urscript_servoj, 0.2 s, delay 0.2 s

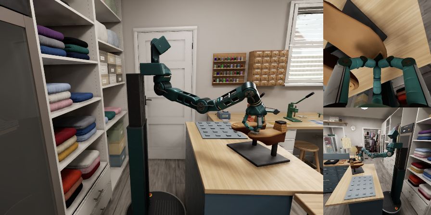R joints 37 68 54 36 -100 129, 600 -308 1106, 0 0 -100, -88 -47 0, 6, tips 0 -13 137, 10 6 137, -8 5 137. Torso joints 685. Base. Camera 161 -1211 1433, -7 98 -21, 100 7 -2
servoj([0.6390, 1.1952, 0.9393, 0.6281, -1.7460, 2.2537])
rq_move(244)
set_thumb([0.000, -0.013, 0.137])
set_index([0.010, 0.006, 0.137])
set_middle([-0.008, 0.005, 0.137])
set_torso([0.685])
set_base([0.000, 0.000, 0.0000])

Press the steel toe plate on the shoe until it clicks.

servoj([0.6389, 1.1860, 0.9419, 0.6278, -1.7409, 2.2501])
rq_move(255)
set_thumb([0.000, -0.006, 0.136])
set_index([0.005, 0.003, 0.137])
set_middle([-0.005, 0.003, 0.137])
set_base([0.000, 0.000, -0.0001])
